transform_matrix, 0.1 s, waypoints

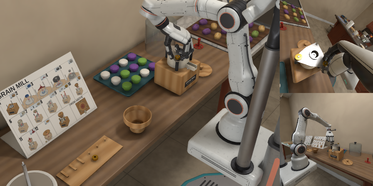R 473 -114 216, -1 1 -100, -73 -68 0, 26, tips 21 42 177, 34 90 178, 9 90 178, -14 57 93, -30 55 84. Base. Camera -419 1211 1275, 50 -59 -63, -76 -65 1
matrix: 0.681 -0.732 -0.013 0.473 -0.732 -0.681 0.007 -0.114 -0.014 0.005 -1.000 0.216; gripper: 0.026; thumb: 0.021 0.042 0.177; index: 0.034 0.090 0.178; middle: 0.009 0.090 0.178; ring: -0.014 0.057 0.093; little: -0.030 0.055 0.084
base: 0.000 0.000 0.000

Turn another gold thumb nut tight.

matrix: 0.976 -0.218 -0.012 0.471 -0.218 -0.976 0.008 -0.113 -0.013 -0.005 -1.000 0.217; gripper: 0.027; thumb: 0.020 0.043 0.177; ring: -0.014 0.057 0.094
base: 0.000 0.000 0.001
